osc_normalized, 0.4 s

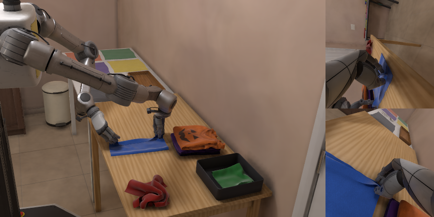R 655 14 805, 0 -16 -99, 0 99 -16, 15, tips 16 35 134, 25 66 135, 7 66 135, -11 67 131. L 431 -2 811, 69 -6 -72, 4 100 -5, 14, tips 16 -35 134, 25 -66 136, 6 -66 135, -12 -67 131. Base. Camera 262 -1555 1747, 23 87 -44, 97 -23 4

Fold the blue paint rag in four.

[-0.002, 0.060, -0.003, 0.160, -0.003, 0.002, 0.56, -0.003, -0.017, 0.000, 0.000, 0.020, 0.000, 0.000, 0.020, 0.000, 0.000, 0.021, 0.000, 0.002, 0.018, 0.001, 0.176, 0.301, 0.131, 0.58, -0.002, 0.017, 0.000, 0.000, -0.017, -0.001, 0.000, -0.011, -0.001, 0.000, -0.017, 0.001, 0.000, 0.000, 0.000]
